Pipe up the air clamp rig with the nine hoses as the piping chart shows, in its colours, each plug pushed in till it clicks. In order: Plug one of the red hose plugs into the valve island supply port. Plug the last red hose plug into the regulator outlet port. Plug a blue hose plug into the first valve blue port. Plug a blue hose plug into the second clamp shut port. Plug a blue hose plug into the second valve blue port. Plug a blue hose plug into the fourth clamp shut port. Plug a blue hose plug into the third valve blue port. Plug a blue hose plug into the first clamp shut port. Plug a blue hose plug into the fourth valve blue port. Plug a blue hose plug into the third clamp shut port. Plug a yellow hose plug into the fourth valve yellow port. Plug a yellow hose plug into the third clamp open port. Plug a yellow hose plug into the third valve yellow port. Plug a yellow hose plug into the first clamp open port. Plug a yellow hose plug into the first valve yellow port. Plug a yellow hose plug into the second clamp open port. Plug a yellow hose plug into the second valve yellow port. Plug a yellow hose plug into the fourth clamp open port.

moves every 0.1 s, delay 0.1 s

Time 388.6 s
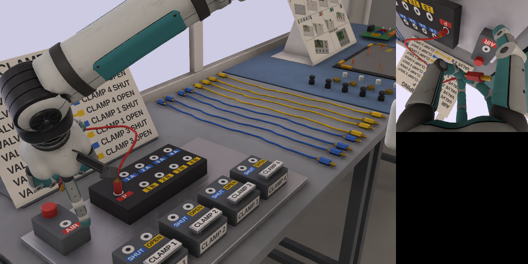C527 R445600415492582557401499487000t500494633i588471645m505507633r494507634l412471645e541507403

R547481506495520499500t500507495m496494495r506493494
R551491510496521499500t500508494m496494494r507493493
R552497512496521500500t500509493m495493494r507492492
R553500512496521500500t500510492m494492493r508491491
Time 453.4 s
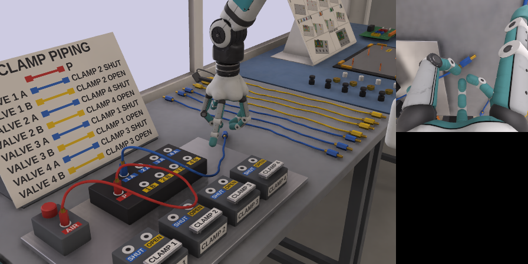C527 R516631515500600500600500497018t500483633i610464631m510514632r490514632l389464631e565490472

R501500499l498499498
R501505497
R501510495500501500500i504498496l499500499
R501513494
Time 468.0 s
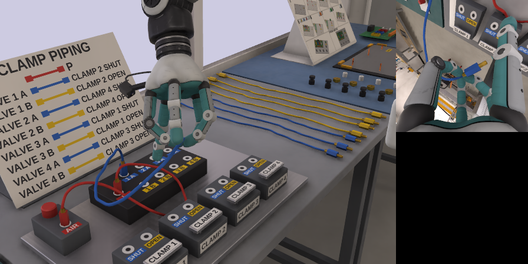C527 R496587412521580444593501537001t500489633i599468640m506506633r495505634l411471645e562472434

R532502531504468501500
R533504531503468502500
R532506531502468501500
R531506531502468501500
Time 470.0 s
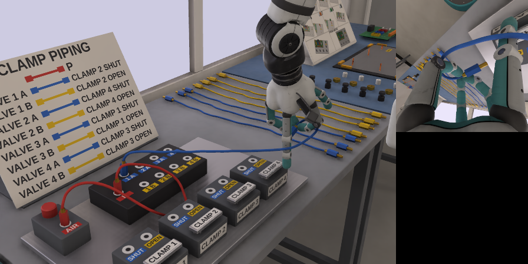C527 R552615473526591531422500563001t500489633i600468640m505506633r494504634l411471645e574464440

R503515498500499500500
R503509499
R502504500
hold
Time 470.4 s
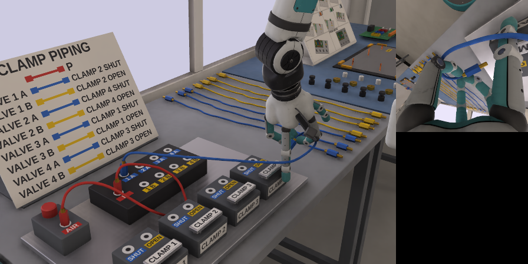C527 R552619473526591532422500563001t500489633i600468640m505506633r494504634l411471645e570467441

hold
R500507495
R497513491
R497511493
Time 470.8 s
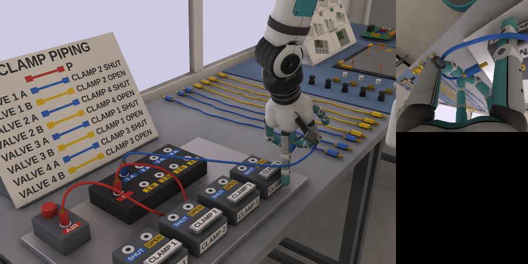C527 R552623471526591532422500563001t500489633i600468640m505506633r494504634l411471645e567469441

R498505496500499501500
R500502497
R501499498
R499496498
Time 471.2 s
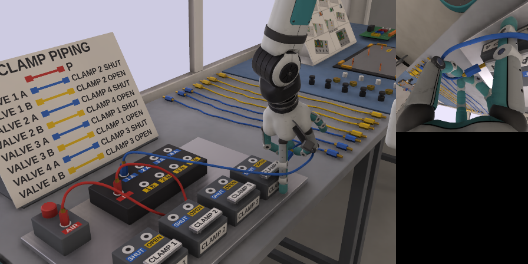C527 R551624469525591532422500563001t500489633i600468640m505506633r494504635l411471645e566470440

R498493496
R497491495
R496491495
R495492495
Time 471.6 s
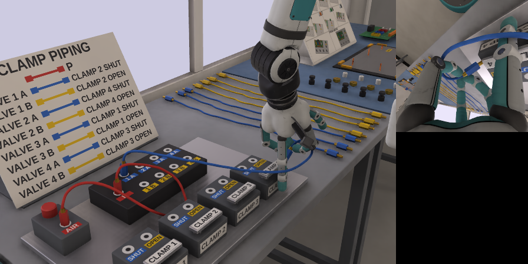C527 R549621468525591532422500562002t500489633i600468640m505506633r494504635l411471645e567468438

R496492494
R495493493
R495494493
R495496493
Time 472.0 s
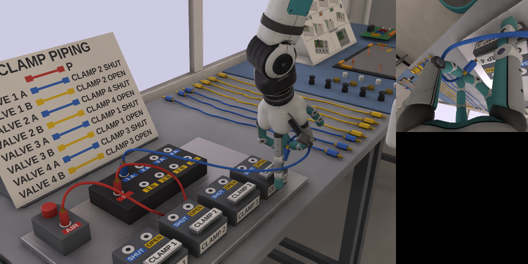C527 R547618465525591532422500562002t500489633i599468640m505507633r494504635l411471645e569466436

R495497493
R494498493
R496499495
R502498501
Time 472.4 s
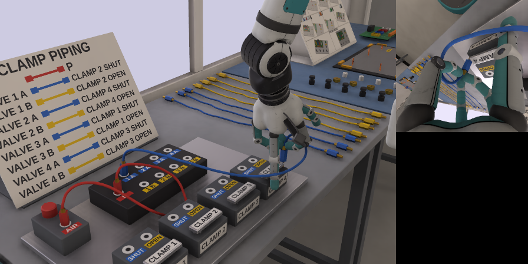C527 R544617462525591532422500562002t500489633i599468640m505507633r494504635l411471645e569466434

R506497507
R505497506
R503498502t500509493m495494493r508493493
Rt500506496m497496496r506495496l501500500
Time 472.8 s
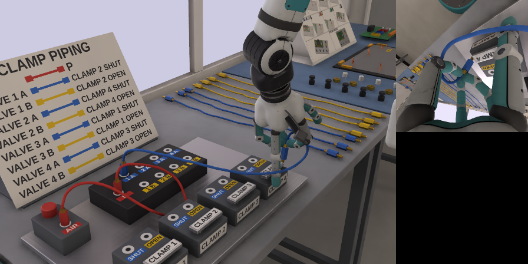C527 R546616464525591532422500562002t500489633i599468640m505507634r494504635l411471645e570466435

hold
R501497500
R501487501l499500500
R501477500500501500500r507495495
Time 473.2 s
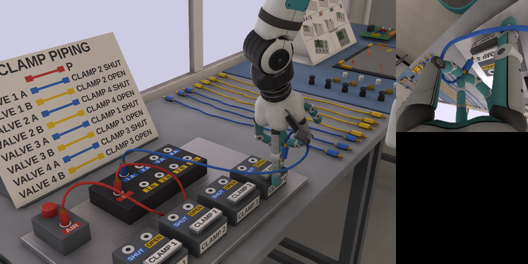C527 R545614464525591532422500562003t500489634i599468640m505507634r494505635l412471645e572464435

R498470495500506499500m496495495
R494468490501513499500
R489473485501520498500t500507495r507494495
R485480480501525498500t500508494m495494494r508493494
